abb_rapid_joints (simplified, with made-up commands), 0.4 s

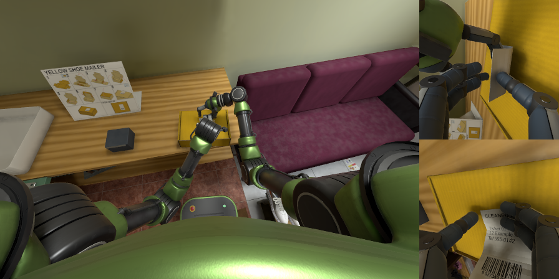R joints -5 19 93 66 -89 111, 608 -11 116, 8 47 -88, -5 -88 -47, 29, tips 0 -23 145, 12 23 146, -12 22 146. L joints -40 6 121 -12 -109 36, 540 -28 160, 86 -2 -51, -51 -4 -86, 19, tips 0 18 146, 12 -18 147, -12 -18 146. Torso joints 588. Base. Camera 122 -5 775, 45 -4 -89, -8 -100 0
T_ROB_R: MoveAbsJ [-5.0,19.4,93.5,65.9,-88.8,111.4], v10, fine, tool0;
T_ROB_R: g_MoveTo 28.6;
T_ROB_R: Set_thumb [0.0,-23.3,145.4];
T_ROB_R: Set_index [11.5,23.0,146.2];
T_ROB_R: Set_middle [-11.5,22.0,146.3];
T_ROB_L: MoveAbsJ [-40.5,5.9,121.3,-12.0,-109.3,35.6], v10, fine, tool0;
T_ROB_L: g_MoveTo 19.5;
T_ROB_L: Set_thumb [0.0,18.5,145.7];
T_ROB_L: Set_index [11.5,-18.1,146.9];
T_ROB_L: Set_middle [-11.5,-18.1,146.3];
Set_torso [587.9];
Set_base [0.0,0.0,0.0];

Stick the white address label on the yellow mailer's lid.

T_ROB_R: MoveAbsJ [-4.9,19.2,92.7,66.0,-88.5,110.6], v10, fine, tool0;
T_ROB_R: g_MoveTo 40.8;
T_ROB_R: Set_thumb [0.0,-23.5,145.4];
T_ROB_R: Set_index [11.5,30.8,148.0];
T_ROB_R: Set_middle [-11.5,37.7,149.2];
T_ROB_L: MoveAbsJ [-40.7,5.1,120.8,-11.9,-108.0,36.0], v30, fine, tool0;
T_ROB_L: g_MoveTo 19.1;
T_ROB_L: Set_thumb [0.0,18.6,145.8];
T_ROB_L: Set_index [11.5,-18.0,146.9];
T_ROB_L: Set_middle [-11.5,-18.2,146.3];
Set_base [0.1,0.0,0.0];
